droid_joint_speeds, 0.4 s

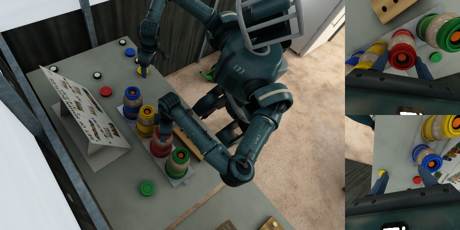R joints 117 33 -102 100 113 -90 104, 436 -119 241, -1 -1 -100, 63 78 -1, 76. L joints 94 43 -85 107 95 -96 47, 437 162 169, 1 0 -100, 31 95 0, 66. Torso joints 348. Base. Camera 616 550 996, -24 -47 -85, -95 28 12

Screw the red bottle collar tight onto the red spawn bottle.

[-0.03, 0.01, -0.02, 0.02, -0.03, 0.04, 0.01, 0.30, -0.12, 0.00, 0.08, 0.00, -0.08, -0.02, -2.14, 0.54, 0.019, 0.000, 0.000, 0.000]
